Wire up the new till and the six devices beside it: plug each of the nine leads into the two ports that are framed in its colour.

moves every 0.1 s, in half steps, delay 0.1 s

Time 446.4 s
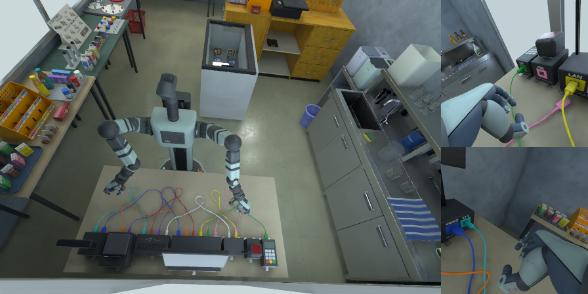C556 R372800356500591458400500502021t514516590i514564591m505536563r492533556e385700402 L565815335490593466404500529010t515477590i515445592m505464562r492466555e534713396

L486564462521504492500t499500500i500501500m500500501r500501500
L488556474513502495500t500499500i500501500m500500501
L493548487506500499500t500500501i500498501r500500501
L497538495502500500500
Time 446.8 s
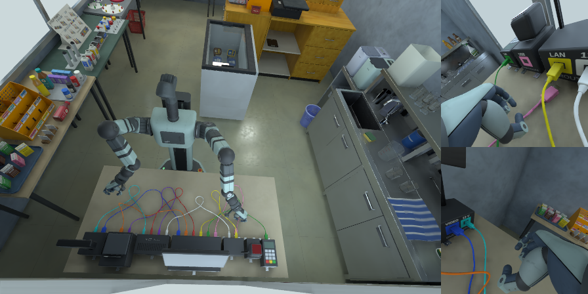C556 R372800356500591458400500502021t514516590i514564591m505536563r492533556e385700402 L563829328493597477405500530007t514475590i515447591m505464563r492467555e529726387

L500528498i500499500
L500520500
L498512502
L498504502
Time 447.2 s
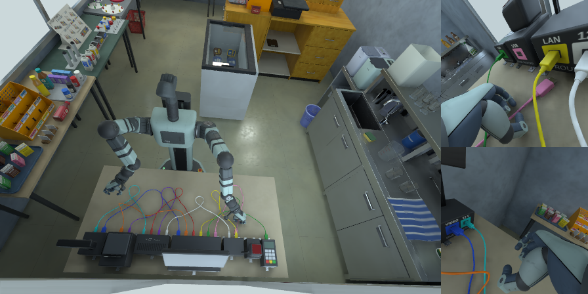C556 R372800356500591458400500502021t514516590i514564591m505536563r492533556e385700402 L563834328493597477405500531008t514475591i515446591m505464563r492466556e529730385

Lt500499500i500502500
Lt500496500i500505500
hold
Li501505500
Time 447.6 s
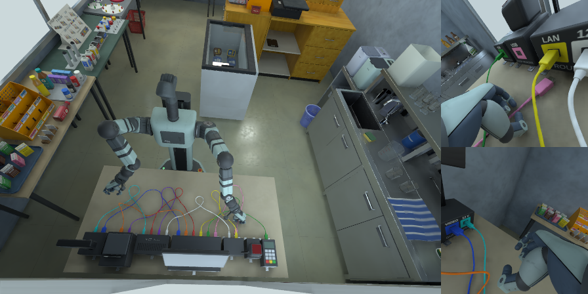C556 R372800356500591458400500502021t514516590i514564591m505536563r492533556e385700402 L563834328493597477405500531003t515472590i515450591m505464563r492466556e529730385

Li501505500
Lt500499500
Lt500498500i500505500
Lt500497501i500504500
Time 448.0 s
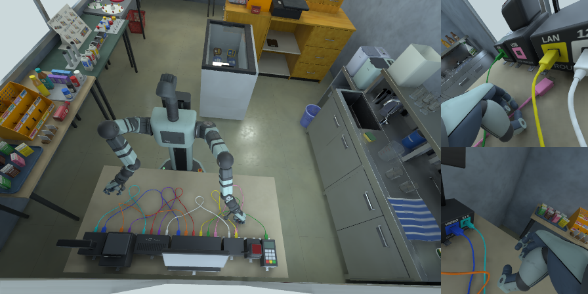C556 R372800356500591458400500502021t514516590i514564591m505536563r492533556e385700402 L563834328493597477405500531000t515470590i516455591m505464563r492466556e529730385

Lt500496501
Li501504499
Lt500496500i501505499
Lt500498499i500501499
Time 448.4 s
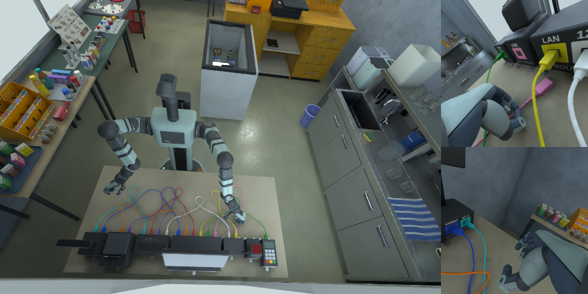C556 R372800356500591458400500502021t514516590i514564591m505536563r492533556e385700402 L563834328493597477405500531000t515468591i516456592m505464563r492466556e529730385

Lt500495497i500505496m500500499r500500499
Lt501491495i502509494m500500497r500500497
Lt502487493i503512492
L503500505500498500500m500500497
L510500510500494500500m500500497r500500498
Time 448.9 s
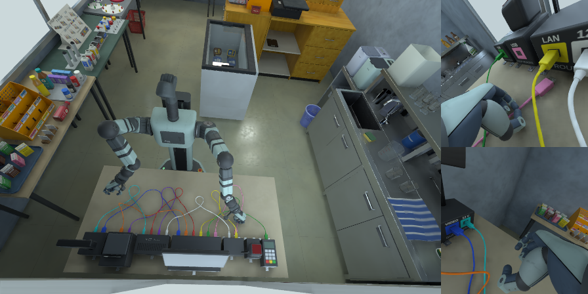C556 R372800356500591458400500502021t514516590i514564591m505536563r492533556e385700402 L563834328493597477405500530000t515468590i516457592m505464560r492466553e529730385

L518498517500490500500r500500498
L522498520500486500500m500500497r500500498
L526498519500484498500r500500498
L526498517500484498500m500500497r500500498
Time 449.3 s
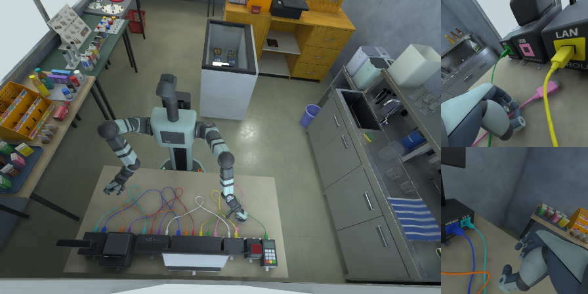C556 R372800356500591458400500502021t514516590i514564591m505536563r492533556e385700402 L567834331495597476402500522000t515468591i516456592m506463557r492466551e530730386

L525498513500486500500t501490494i502510493r500500498
L523498512500488500500t501491496i502509495m500500498r500499498
L516498509500490500500m500499498r500499498
L509498506500494500500t500493497i501507496
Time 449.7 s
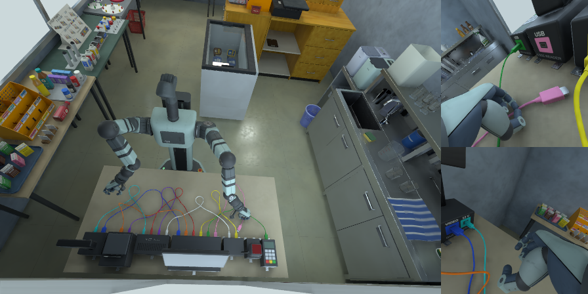C556 R372800356500591458400500502021t514516590i514564591m505536563r492533556e385700402 L573834334498597476401501512000t515468591i516456592m506463554r492466549e532731386

L505498505t500497498i501502497m500500501r500500501
Lt500504500i500494499m500502504r500501505
Lt500509500i499488499m500501506r500502506
Lt499511501i498487500m500500505r500501505
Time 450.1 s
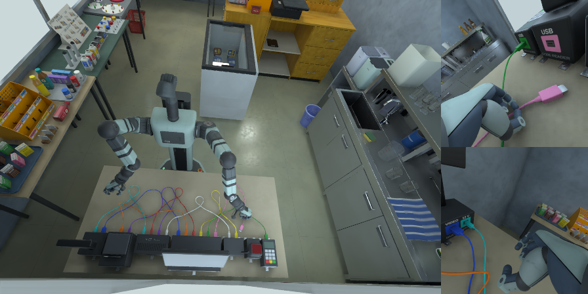C556 R372800356500591458400500502021t514516590i514564591m505536563r492533556e385700402 L574834334498597476401501510000t515469590i516453591m506464556r492466551e532731386

Li498491500m500500505r500500504
Lt499505500i499497500m500499504
hold
Lt500502499
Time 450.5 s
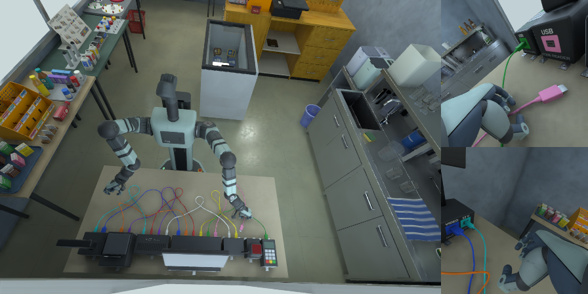C556 R372800356500591458400500502021t514516590i514564591m505536563r492533556e385700402 L574834334498597476401501510012t514478591i514443591m506464561r492467555e532731386

L498492500t501500500
L498482500t500499500
L498468500498502500500
L498460498494506501500
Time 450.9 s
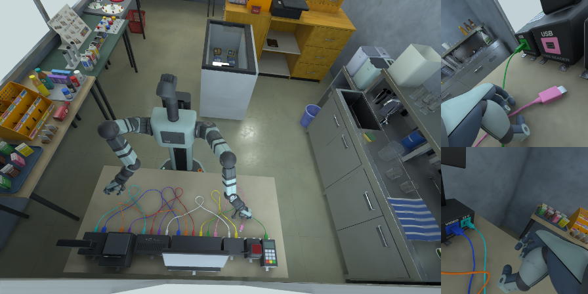C556 R372800356500591458400500502021t514516590i514564591m505536563r492533556e385700402 L574831334498597476401500511013t514479591i514443591m506463562r492466556e533728387

L494462493489516504500
L491466488481524506500
L489470484477530507500
L489476484477530507500
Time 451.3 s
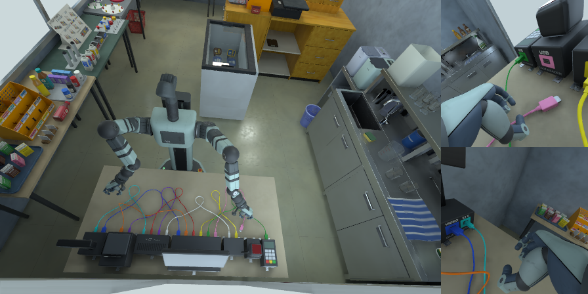C556 R372800356500591458400500502021t514516590i514564591m505536563r492533556e385700402 L572823331491594466403499524013t514478591i514443591m506463562r492466556e538721393

L491482486481524506500
L494488491486516503500
hold
L496496501498502500500
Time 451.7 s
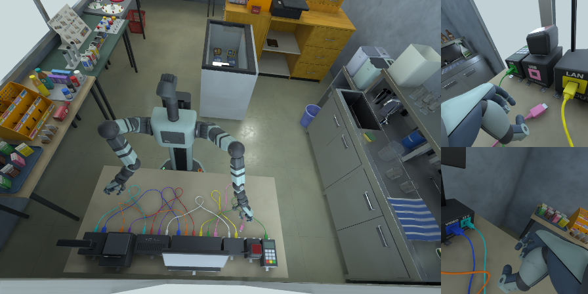C556 R372800356500591458400500502021t514516590i514564591m505536563r492533556e385700402 L571820328482589458408500539013t514478591i514443591m506463562r492466556e543720397

hold
hold
L500506500502500500500
L499516496506498499500
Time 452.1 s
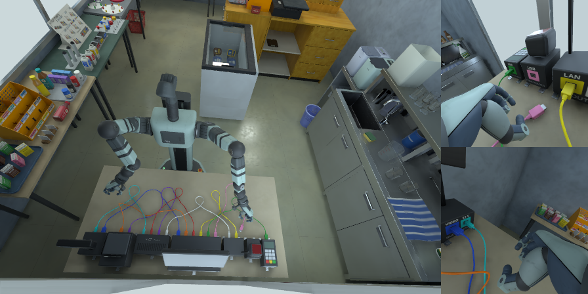C556 R372800356500591458400500502021t514516590i514564591m505536563r492533556e385700402 L570821328482589458408500540013t514478591i514443591m506463562r492466556e543721397

L498528490511498496500
L496536489513498493500
L496534491509496496500
L497528495505498497500
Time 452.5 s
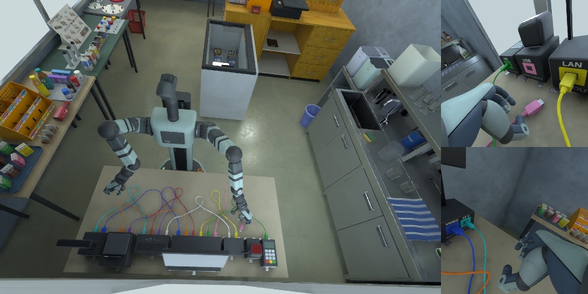C556 R372800356500591458400500502021t514516590i514564591m505536563r492533556e385700402 L570828325485592465407500538013t514478591i514443591m506463562r492466556e539727391

L498518498
L500508500
L500502500500500500500
L498500500
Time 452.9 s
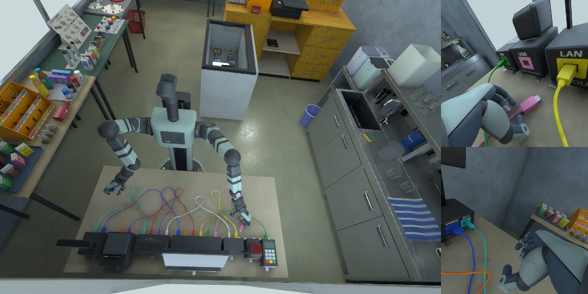C556 R372800356500591458400500502021t514516590i514564591m505536563r492533556e385700402 L570831325486593466408500538013t514478591i514443591m506463562r492466556e538729390

hold
hold
L500502500
L500508498
L500512500
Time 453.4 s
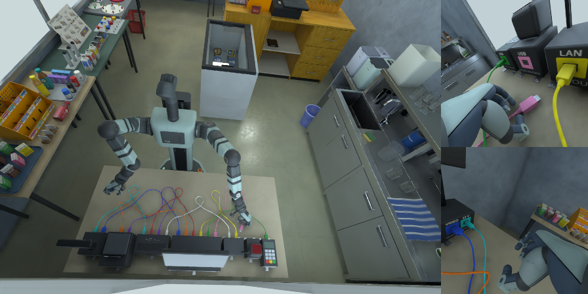C556 R372800356500591458400500502021t514516590i514564591m505536563r492533556e385700402 L570832324486593466408500538013t514478591i514443591m506463562r492466556e538731389

L498512502
L498508502
L498508502
Lt500500501
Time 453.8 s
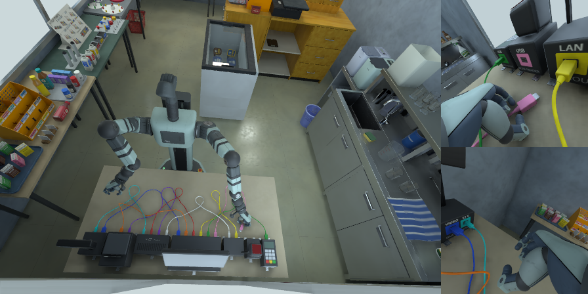C556 R372800356500591458400500502021t514516590i514564591m505536563r492533556e385700402 L570834324486593465408500538012t514478590i514443591m506463562r492466556e538732389

hold
Li500500501
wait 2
L498504502
L498502502t500499501i500501501
Lt500495500i500505500
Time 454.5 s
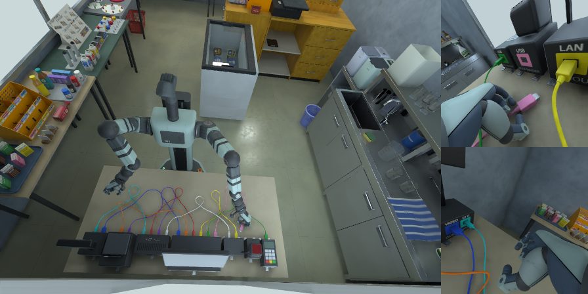C556 R372800356500591458400500502021t514516590i514564591m505536563r492533556e385701401 L570834324486593465407500538012t514478590i514443591m506463562r492466556e538732389

hold
L498502502i500505500
Li501505500
hold
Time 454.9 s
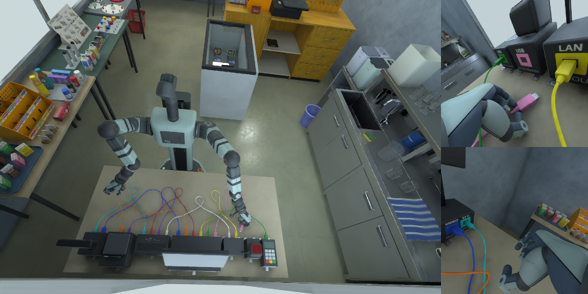C556 R372800356500591458400500502021t514516590i514564591m505536563r492533556e385700402 L570834324486593466408500538005t515474590i515449591m506463562r492466556e538732389

Lt500498500i501505500
Li500504500
Lt500498500i500504500
Lt500497500i500504500
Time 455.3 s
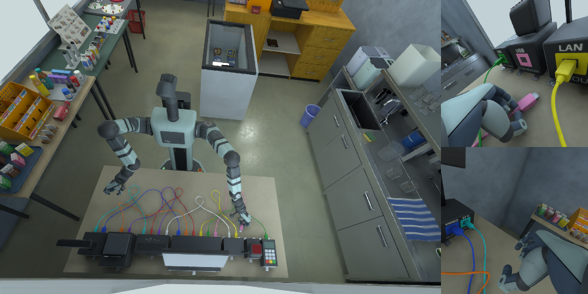C556 R372800356500591458400500502021t514516590i514564591m505536563r492533556e385700402 L570834324486593466408500538001t515472590i516454591m506463562r492466556e538732389

Lt500499499i500501499r500500499
Lt500496498i501504497m500500498r500500498
Lt501491496i502509495m500500497r500500497
Lt501490496
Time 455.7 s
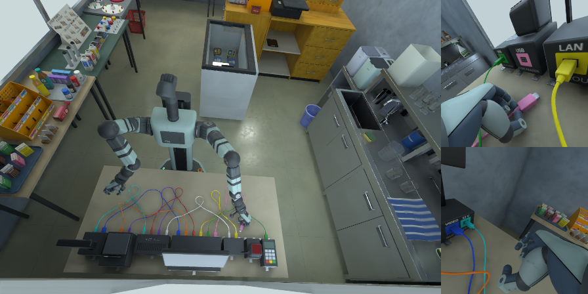C556 R372800356500591458400500502021t514516590i514564591m505536563r492533556e385700402 L570834324486593466408500538000t515471589i516456590m506463561r492466554e538732389

L498498502m500500497r500500498
L500492502m500500497r500500498
L500484502t500492497r500500498
L498470502t500495498i501505498m500500497r500500498
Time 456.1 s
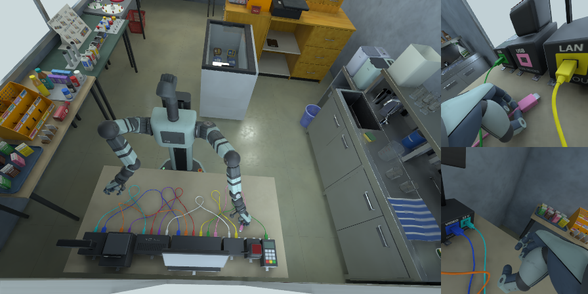C556 R372800356500591458400500502021t514516590i514564591m505536563r492533556e385700402 L570833324486593466408500538000t515470590i516456591m506463558r492466552e538732389

L498462502t500496498i501504498r500500498
L498466502m500500498r500500498
L498476502m500500498r500499498
hold
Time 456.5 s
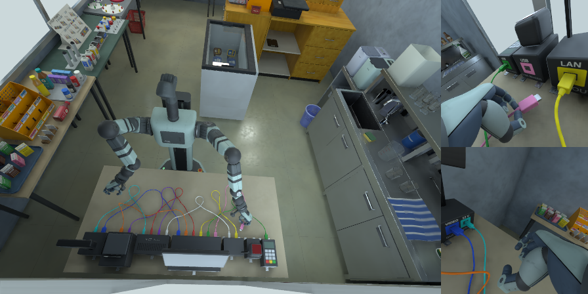C556 R372800356500591458400500502021t514516590i514564591m505536563r492533556e385700402 L570826324486593466407500538000t515471590i516456592m506463555r492466549e538726391

hold
hold
L504496501500494500500r500499499
L509494502500486500500
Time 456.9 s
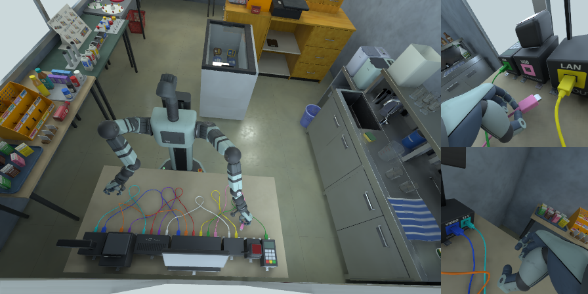C556 R372800356500591458400500502021t514516590i514564591m505536563r492533556e385700402 L571826324486593466407500536000t515471590i516456592m506463554r492465548e538726391

L517492503500474500500
L527490501500466498500
L530490498500460498500
L532492497502458498500
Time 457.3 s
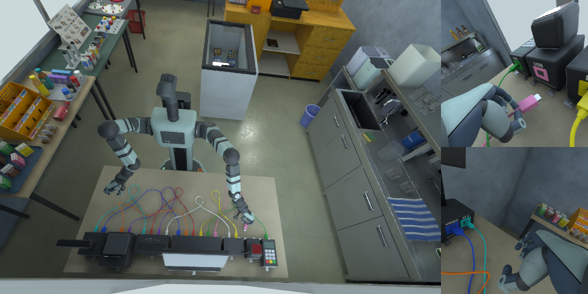C556 R372800356500591458400500502021t514516590i514564591m505536563r492533556e385700402 L577824324496593463401500513000t515471590i516456592m506463554r492464548e536728389

L525494493502466498500
L516498490500476500500
L510500488500488500500
L503500487500496498500
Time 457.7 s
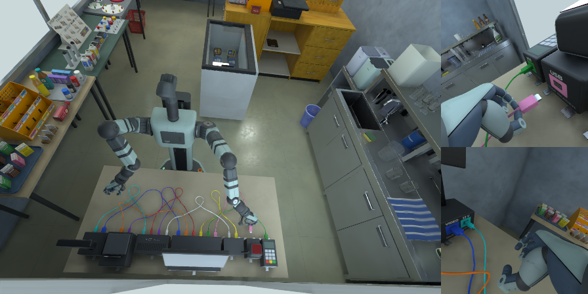C556 R372800356500591458400500502021t514516590i514564591m505536563r492533556e385700402 L581824321503593464400501493000t515471590i516456592m506463554r492464548e533734385

L500498488
L498498490
L498498492
hold
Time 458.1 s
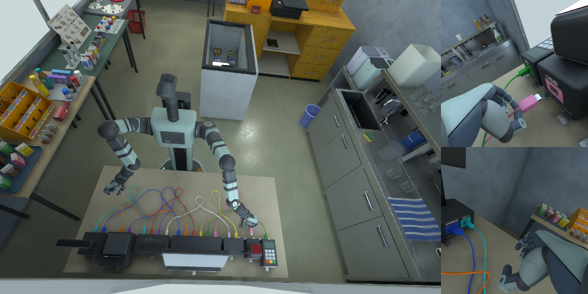C556 R372800356500591458400500502021t514516590i514564591m505536563r492533556e385700402 L581825319504593464400501493000t515471590i516456592m506463554r492464548e532736384

hold
hold
hold
L496496493
L495496485500500502500
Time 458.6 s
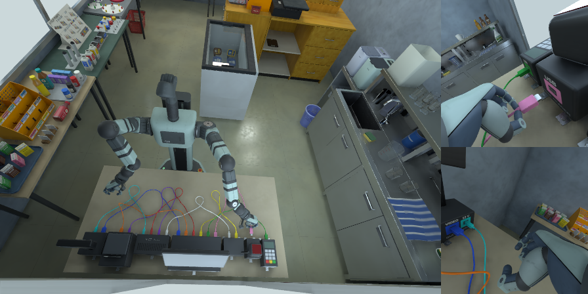C556 R372800356500591458400500502021t514516590i514564591m505536563r492533556e385700402 L581824318504593463400501493000t515471590i516456592m506463554r492464548e531737384

L496496480502502502500
L496496482
L498496488
L498496492
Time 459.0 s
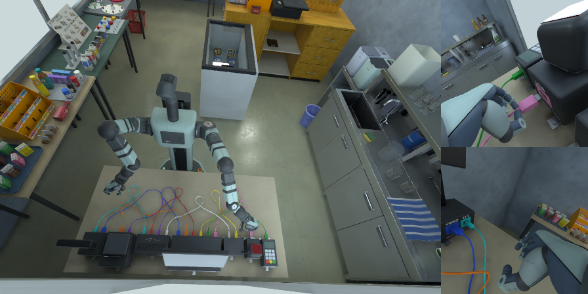C556 R372800356500591458400500502021t514516590i514564591m505536563r492533556e385700402 L581824314503593465400500494000t515471590i516456592m506463554r492464548e530740383

L499496494
L498496492498500500500
L496498493490502500500
L496498493482504500500t501494498i500505497
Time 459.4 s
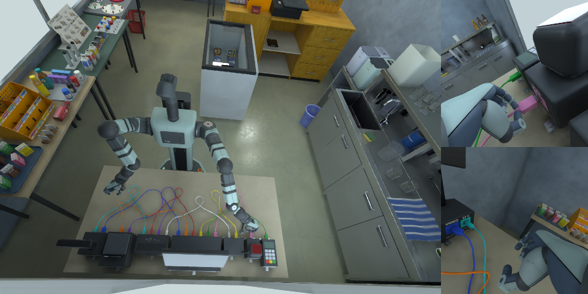C556 R372800356500591458400500501021t514516590i514564591m505536563r492533556e385700402 L580824312502592462400500494000t514471590i516456592m506463554r492464548e530741383

L497498495486504501500i501506497m500499499
Lt502493497i501507496
L497496496498500498500t502492497i502508496
Lt502491496i502509495r500499499
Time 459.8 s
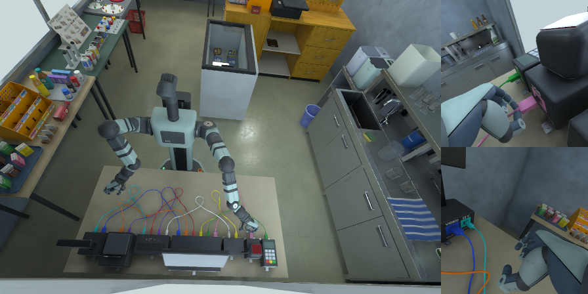C556 R372800356500591458400500502021t514516590i514564591m505536563r492533556e385700402 L581824311502590456400500496000t513470590i516456592m506462553r492464548e532740383

Lt502490495i502510494
L497496495t503488494i503511493
L494496491t503486493i503513492
L493494487
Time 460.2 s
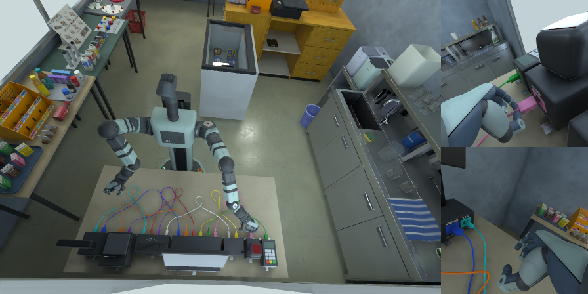C556 R372800356500591458400500502021t514516590i514564591m505536563r492533556e385700402 L581824311502590457400500495000t513470590i516456592m506462553r492463547e531741383

L492494481
L492494479498502500500i503513491
L487492478
L486492474
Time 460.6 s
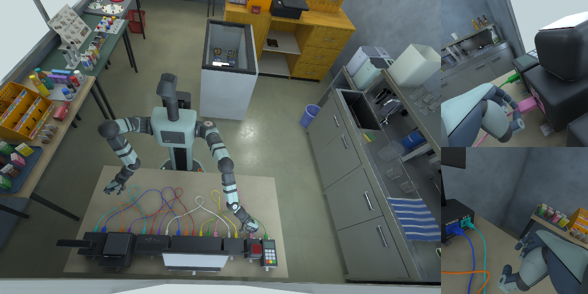C556 R372800356500591458400500501021t514516590i514564591m505536563r492533556e385701401 L581824310502590457400500495000t512469590i516456592m506462553r492463547e530742383

hold
hold
hold
L494496491
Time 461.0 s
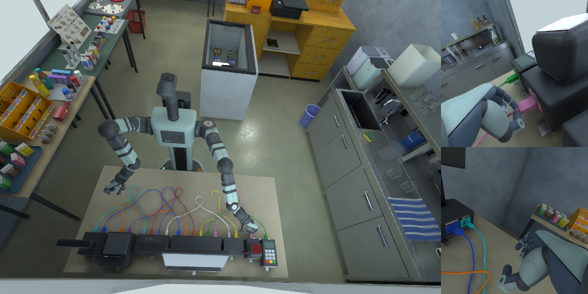C556 R372800356500591458400500501021t514516590i514564591m505536563r492533556e385701401 L580824310502590457400500495000t512469590i516456591m506462553r492463547e530743382

L498496500
L498496502t503491495i502508494m500500501r500501502
L498496500t502499499i500498499m500501503r500503505
Lt502505500i499491500m500503507r500501505
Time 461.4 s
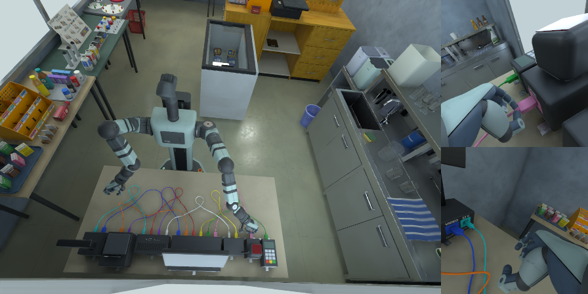C556 R372800356500591458400500502021t514516590i514564591m505536563r492533556e384701402 L580824310502590456400500496000t513470590i516455591m506462554r492465549e531741383

Lt502506501i499490501m499501507r500502506
Lt502506501i499491501r500500505
Lt502505501i500497500m500499504
Lm500500502
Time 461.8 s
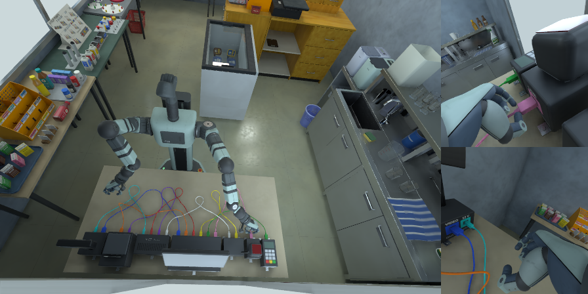C556 R372800356500591458400500502021t514516590i514564591m505536563r492533556e385700402 L580824310502590456400500496008t514475590i515445592m505463561r492466555e531741383

R498500500t500502500i500498500 Li500501500
R501504494500504500500t500505500i500495500 L496490503
R503508485498508500500 L497482507t502502501
R506512468496516501500i500495500 L497470517t502501501
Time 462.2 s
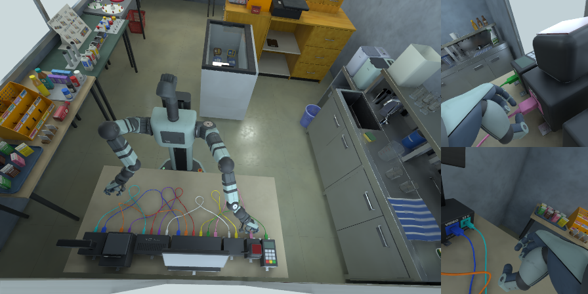C556 R372801354498590457400500505016t514519590i514560591m505536563r492533556e386702400 L580822310502590456400500496010t515477590i515446592m505464562r492466556e531739383

R507518456496522501500i500495500 L498458529t500499500
R510522449494524501500t500501500 L492448538t499498500
R508520451494522501500t500502500i500498500 L482446549t498501500i499498500
R507514466496516501500t500503500i500499500 L463452557t498505500i499494500
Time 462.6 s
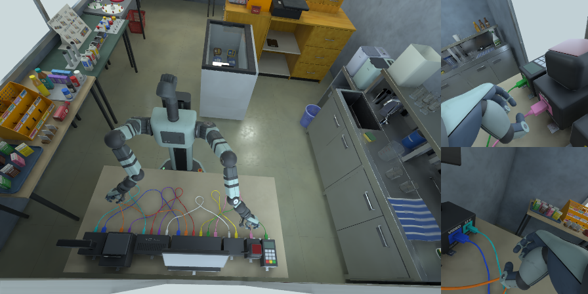C556 R374805344491589455402500520012t514521590i514555592m505536562r492533556e392708394 L579814316502590456400500496009t515476591i515446592m505464562r492466556e533729387

R504508479498510500500t500502499i500496499m500500499r500500499 L447460558t499508500i499491500e485434528
R500504492498506500500t501500500i500499500m500501500r500501500 L432472557502502500500t499507500e476446521
Rt500501500i500498500 L422480557e473454518
Ri500501500m500500501 L419486554502502502500e470462514
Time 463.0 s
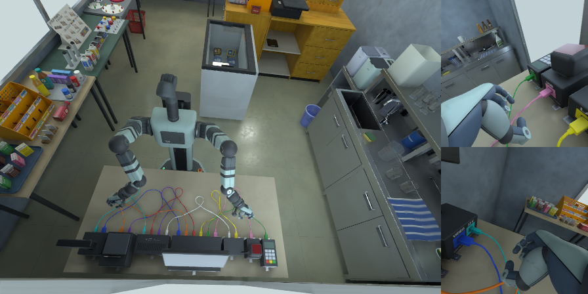C556 R375806340487588455404500527009t514523590i515554591m505537562r492534556e396713390 L564806330502590456400500497021t513484591i514437592m505464562r492466556e529712395

Ri500501500 L422486555
Rr500499500 L420486555500502500500
L419484554500504500500
L421484553
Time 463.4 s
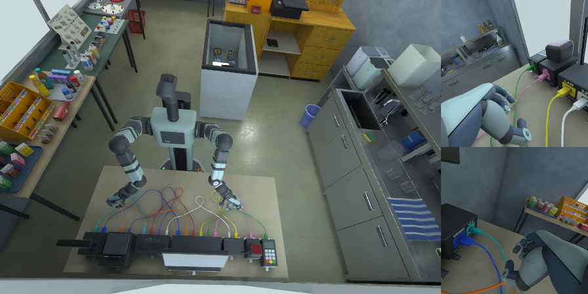C556 R375806340487588455404500527009t514524590i515555591m505536563r492534556e396713390 L547803342500590456400500499022t513485591i514436592m505464562r492466556e522704398

L423486555502502500500
L429488550
L439490541
L459492529
